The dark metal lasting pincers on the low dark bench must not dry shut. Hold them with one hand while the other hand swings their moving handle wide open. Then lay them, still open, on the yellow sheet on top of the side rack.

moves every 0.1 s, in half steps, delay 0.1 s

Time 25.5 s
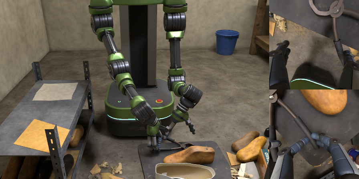C527 R520710502513597481451490413011t500478644i512501643m488513644e474635577 L553710531506600499406505467126t500588638i512426647m488426647e559677620

Lt500473511
Lt500471512
Lt500469512
L505506509t500467512
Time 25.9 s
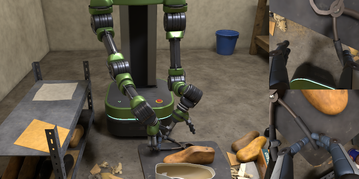C527 R520710503514597482451490413011t500478644i512501643m488512644e474635577 L553710531505600498406505466126t500586640i512426647m488426647e559677620

L501506502t500466512
R492504493t500531486i500485492m500484493 L494504494t500464512
L489500488t500464511
L487496484t500466510
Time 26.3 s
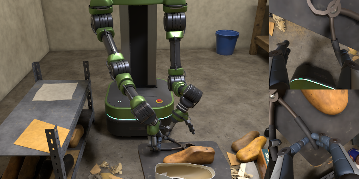C527 R520710503514597482451490413011t500478644i512501643m488512644e474635577 L551710530504600498406504467126t500578644i512426647m488426647e559677619

L489496483t500470508
L493498488
R492506498 Lt500480504
Lt500486503
